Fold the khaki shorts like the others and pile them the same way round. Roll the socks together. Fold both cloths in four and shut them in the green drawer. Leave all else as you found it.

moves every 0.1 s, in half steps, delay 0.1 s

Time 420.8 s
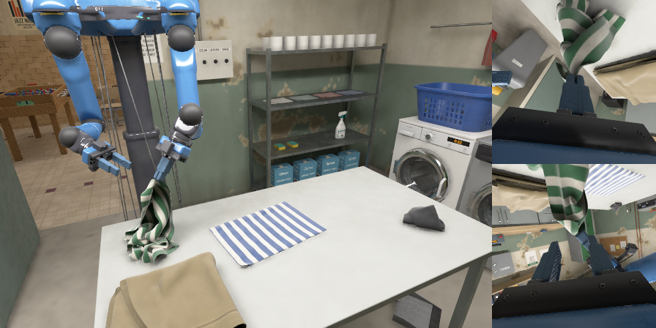C522 R395592468585539466537500593044e323578564 L425597458453580463583527452002e436580552

L500500500502500500500
R500500500
hold
hold
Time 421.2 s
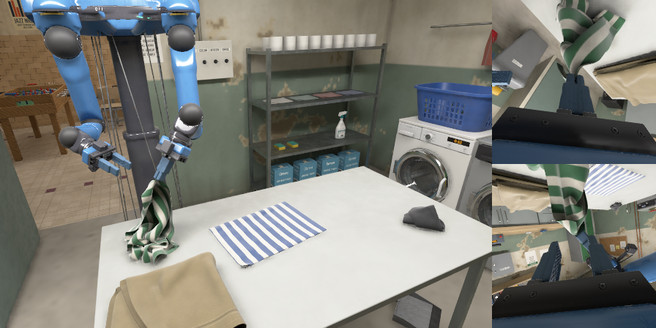C522 R395592467585539466537500593044e323578564 L425597458452580464583528452002e436580551

hold
hold
hold
hold
R507504497491506505500
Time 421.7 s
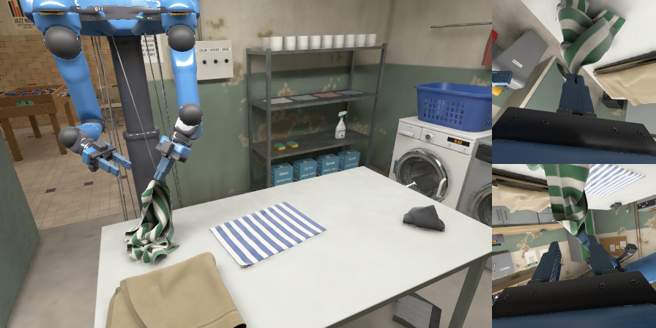C522 R395592467585539466537500593044e323578564 L425597458452580464583528452002e436580551

R513510494482510511497
R519514495479510513500 L500498502
R521514496479512513500
R523516494479512515500
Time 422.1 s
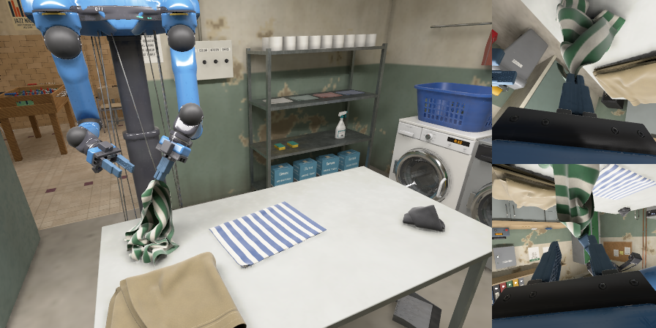C522 R397594466581541457541513590044e318577564 L425597458452580464583528452002e436580551

R526518492479510515500
R528516493479510513500
R528516493479512513497
R525516494479512515500
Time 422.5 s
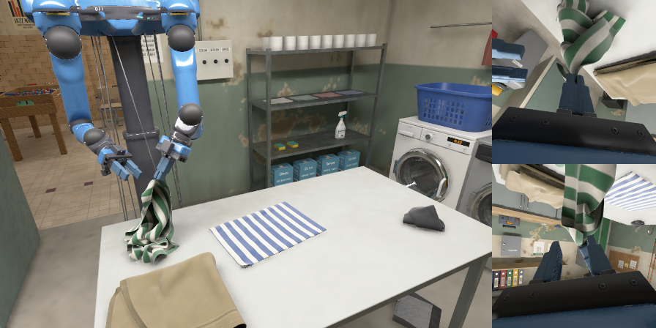C522 R403598465572541444546531583041e310577559 L425597458452580464583528452002e436580551

R525516494479510515500
R523512494477510512500
R519510493477512512500
R513508494479512515500
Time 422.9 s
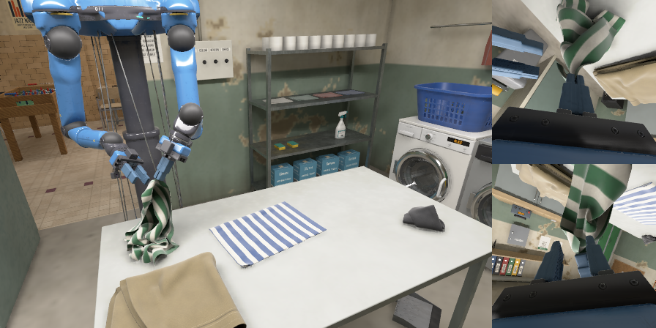C522 R409602464563538432549549572038e308579551 L425597458453580464583528452002e436580551

R509506495479510513497
R505502497488506508497
R500498498495502503497
R500498500500500500497
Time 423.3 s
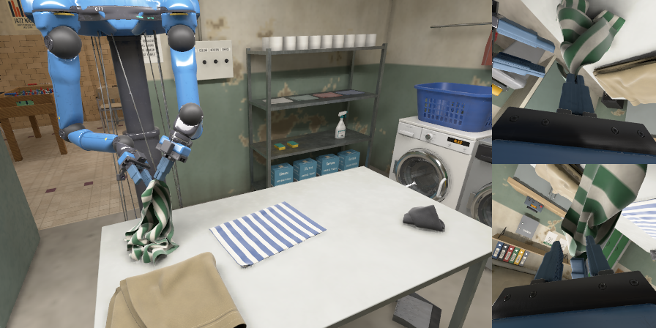C522 R412603463555533423548562561038e309580546 L425597458452580464583528452002e436580551

R500500500500500500497
hold
hold
hold
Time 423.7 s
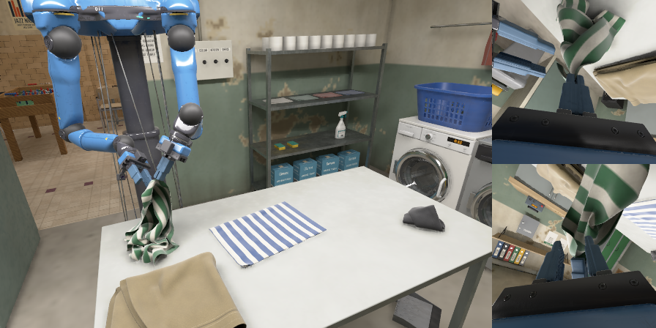C522 R412603462555533423548563561035e309580546 L425597458452580464583528452002e436580551

R503498494
R506496487
R509494481
R512492478500500500497
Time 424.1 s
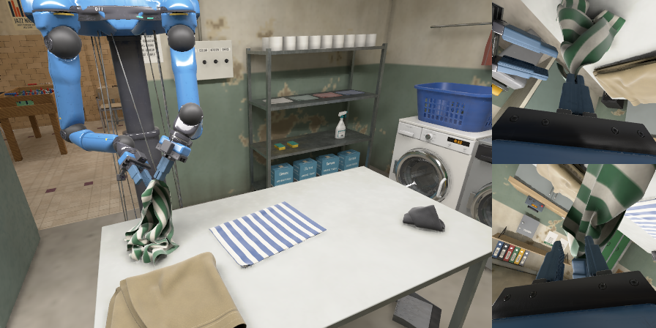C522 R413603460555533423548563561035e311580545 L425597458452580464583528452002e436580551

R512492478
R510492479500500500493
R508490479
R505492483
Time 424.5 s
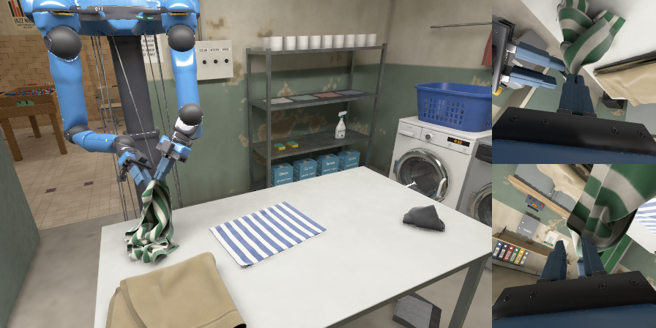C522 R415601455555533423548563561028e315582544 L425597458452580464583528452002e436580551

R504496491
hold
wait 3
R500500502500500500489
R500500502500500500484
